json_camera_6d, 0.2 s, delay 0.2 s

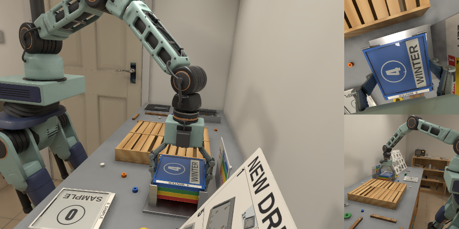R 20 185 569, -7 95 29, 99 10 -9, 128. Base. Camera 1178, 7 -95 -29
{"arm": {"position": [0.020, 0.185, 0.569], "rotation": [0.116, -0.286, 0.951, 0.991, 0.100, -0.091], "gripper": 0.128}, "base": [0.000, 0.000, 0.000]}

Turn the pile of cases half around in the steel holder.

{"arm": {"position": [0.024, 0.134, 0.553], "rotation": [0.046, -0.290, 0.956, 0.997, 0.078, -0.025], "gripper": 0.118}, "base": [0.000, 0.000, 0.000]}
